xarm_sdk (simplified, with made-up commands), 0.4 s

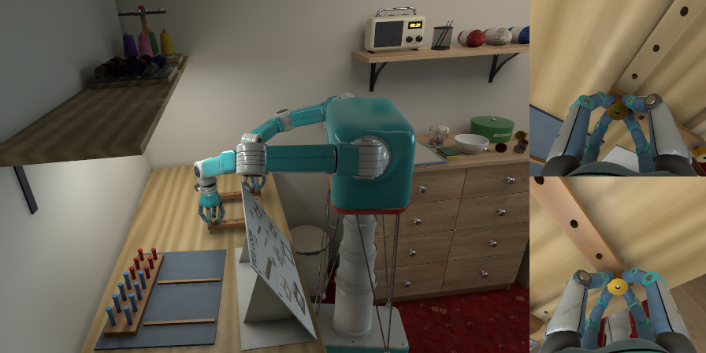R 427 -161 50, -1 1 -100, -91 -41 1, 20, tips 0 -17 122, 17 0 122, 0 17 122, -16 0 123. L 557 96 49, 0 0 -100, 0 -100 0, 19, tips 0 16 122, 16 0 122, 0 -17 122, -17 0 122. Base. Camera 212 1232 792, 11 -89 -44, -99 -10 -5
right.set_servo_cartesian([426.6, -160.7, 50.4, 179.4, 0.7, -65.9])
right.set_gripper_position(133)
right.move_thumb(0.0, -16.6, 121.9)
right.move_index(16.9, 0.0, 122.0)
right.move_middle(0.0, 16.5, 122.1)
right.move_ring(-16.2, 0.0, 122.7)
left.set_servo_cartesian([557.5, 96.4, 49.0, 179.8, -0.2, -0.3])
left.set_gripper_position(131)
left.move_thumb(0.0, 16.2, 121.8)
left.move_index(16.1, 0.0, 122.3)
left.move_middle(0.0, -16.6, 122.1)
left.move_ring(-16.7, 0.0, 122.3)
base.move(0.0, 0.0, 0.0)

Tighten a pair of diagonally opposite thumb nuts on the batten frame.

right.set_servo_cartesian([426.4, -160.8, 50.3, 178.9, 0.4, -113.6])
right.set_gripper_position(34)
right.move_thumb(0.0, 0.3, 112.0)
right.move_index(-8.0, 0.0, 106.1)
right.move_middle(0.0, -7.7, 107.0)
right.move_ring(10.0, 0.0, 106.5)
left.set_servo_cartesian([557.3, 96.6, 49.8, 180.0, -0.5, -48.3])
left.set_gripper_position(30)
left.move_thumb(0.0, -6.9, 106.7)
left.move_index(-18.6, 0.0, 95.0)
left.move_middle(0.0, 17.4, 95.6)
left.move_ring(18.6, 0.0, 95.1)
